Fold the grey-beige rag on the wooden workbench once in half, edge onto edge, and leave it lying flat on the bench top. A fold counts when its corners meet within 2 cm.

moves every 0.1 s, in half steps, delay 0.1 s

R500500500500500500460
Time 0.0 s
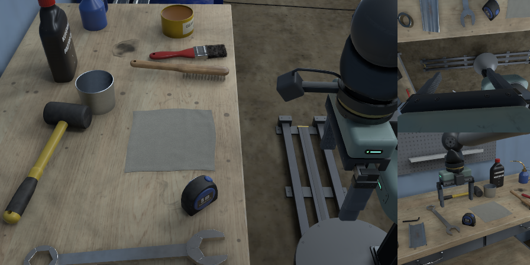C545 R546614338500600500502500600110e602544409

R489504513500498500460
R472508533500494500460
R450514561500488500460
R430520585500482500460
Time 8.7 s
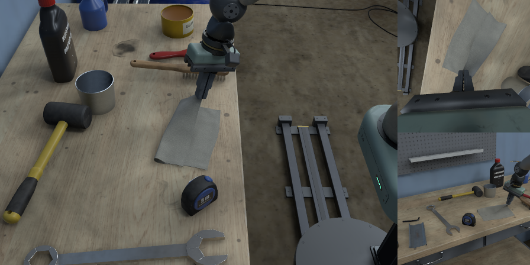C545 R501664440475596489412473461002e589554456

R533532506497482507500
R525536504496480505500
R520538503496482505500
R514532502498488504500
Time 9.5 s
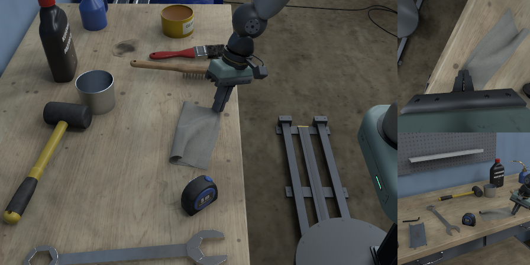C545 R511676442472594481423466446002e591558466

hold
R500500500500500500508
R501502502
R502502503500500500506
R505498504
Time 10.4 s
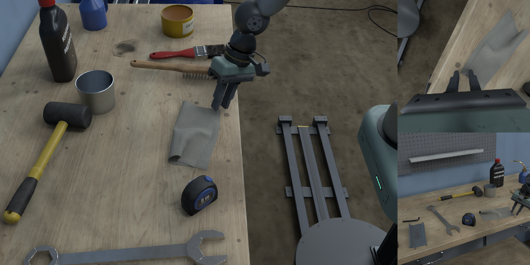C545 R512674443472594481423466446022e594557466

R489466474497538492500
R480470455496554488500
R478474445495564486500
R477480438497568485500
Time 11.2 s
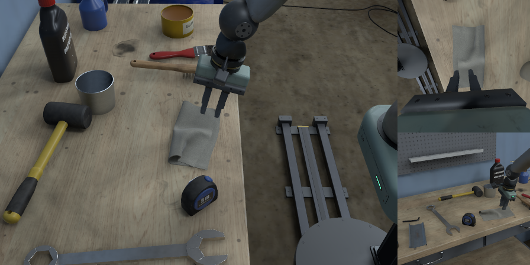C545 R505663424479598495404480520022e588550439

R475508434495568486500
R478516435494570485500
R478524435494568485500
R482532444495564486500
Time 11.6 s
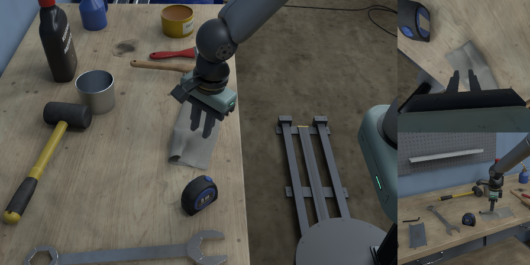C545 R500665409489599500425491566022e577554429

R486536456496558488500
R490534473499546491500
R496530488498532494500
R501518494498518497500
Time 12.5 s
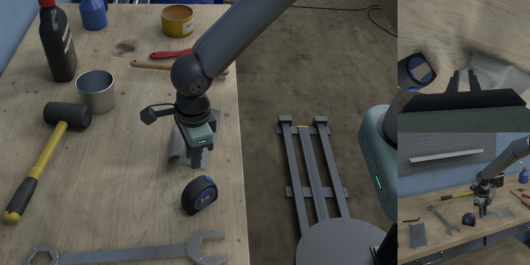C545 R496674399500600500466500594022e566562421

R500502500
R497508500
R496512498
R498510497
R499510498
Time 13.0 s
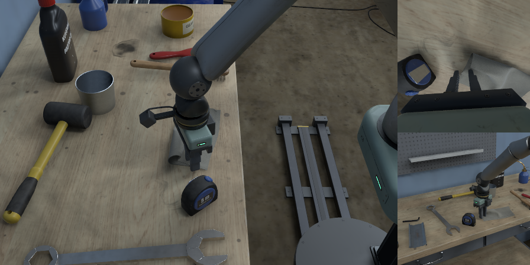C545 R496676399500600500466500594022e565563421

R500512500
R500512500
R500500500
hold
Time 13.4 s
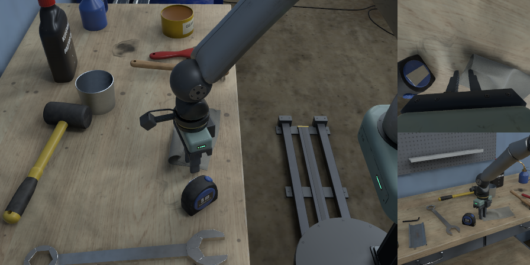C545 R496677398500600500466500594022e564563421

hold
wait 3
R501502502
R500502503500500500495
R498502504
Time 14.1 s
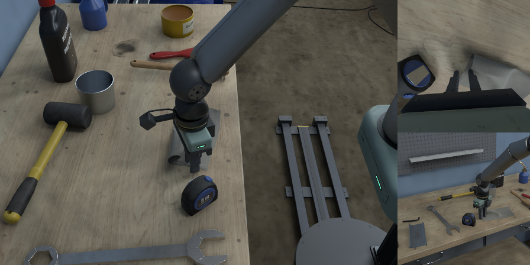C545 R496677398500600500466500594022e564563421

R499502506500500500494
R497502507
R497502507500500500495
R497502507500500500495
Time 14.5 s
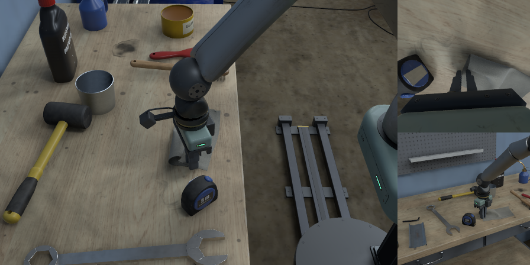C545 R496677400500600500466500594011e564563421

R499502506
R498502504
hold
R500502503
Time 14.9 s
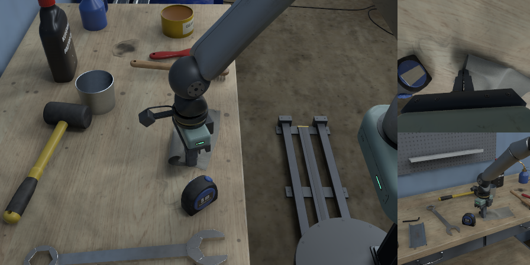C545 R495677401500600500466500594002e564563422

hold
hold
hold
R503490498506494501500
R508478497511486505500
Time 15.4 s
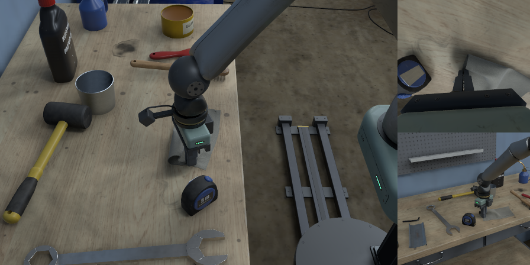C545 R495677401500600500466500594002e564563422

R513472493513482508500
R513472493513482508500
R511478495512482506500
R509486496511484505500
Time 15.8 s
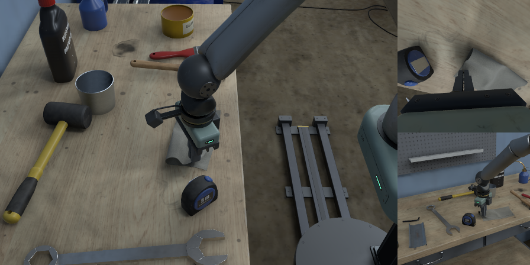C545 R497672400494600508455490589002e569559418

R505492497507490503500
R502498499
hold
hold
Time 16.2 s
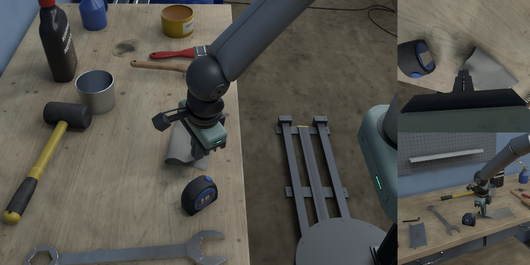C545 R499670399491599513449485585002e571558417

hold
R508504497503498500500
R517508493504496502500
R520516493505494504500
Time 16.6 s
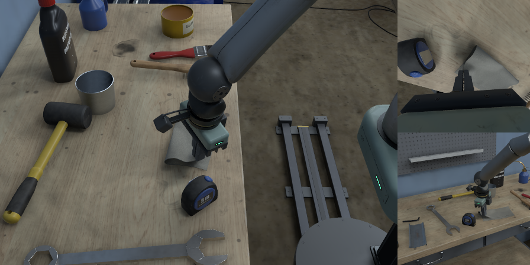C545 R500671399491599514448483584002e572557416

R516522496505494504500
R509522496504494502500
R506516498
hold
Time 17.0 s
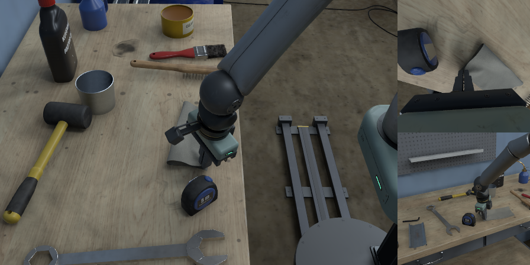C545 R503675398488598517445480581002e572557414

hold
hold
R502502499500500500508
R502502496500500500514
R504498495
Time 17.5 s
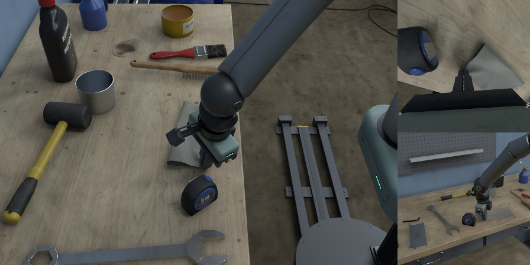C545 R503675398488598517445480581002e572557414

R505490494500500500506
R505480494
R504468492500504500540
R505446497496520498540
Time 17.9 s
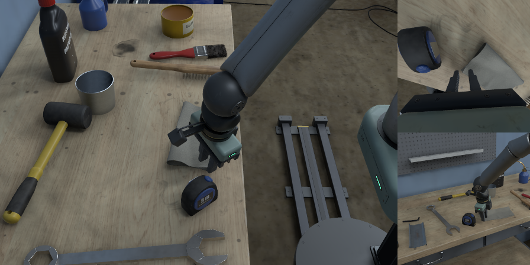C545 R504673396488598517445480581022e574556413

R505424504490538497529
R507406517486552498500
R511396529483562497500
R517396544482566496500
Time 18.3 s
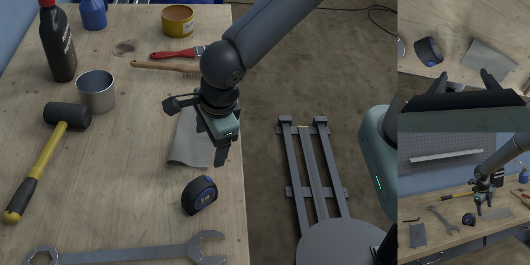C545 R505658397493599513467486593080e581552416

R518406553482562496500
R515432548488548497500
R511458536493532497500
R504482519496516498500
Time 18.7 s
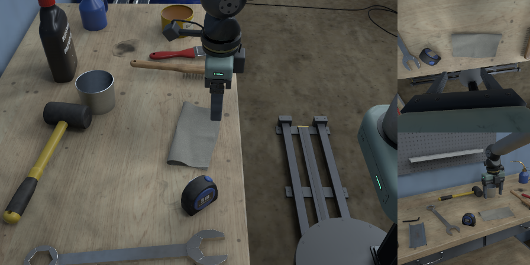C545 R509638407499600502511498599080e593546421

R501494509
R500500503
R500500500500500500500
hold
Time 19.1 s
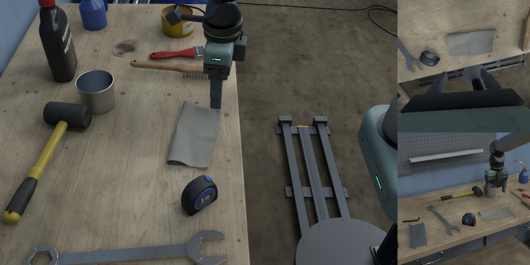C545 R510635410500600500518500598080e594546422

hold
hold
hold
hold
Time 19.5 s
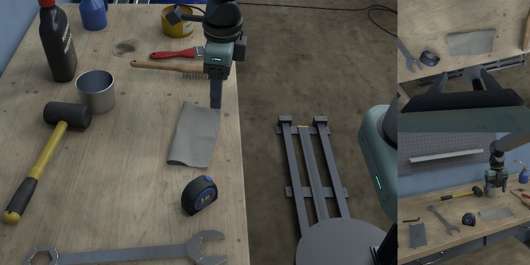C545 R510635410500600500518500598080e594546422

hold
hold
hold
hold
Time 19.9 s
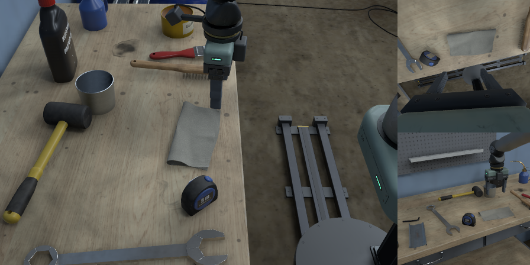C545 R510635410500600500518500598080e594546422

done
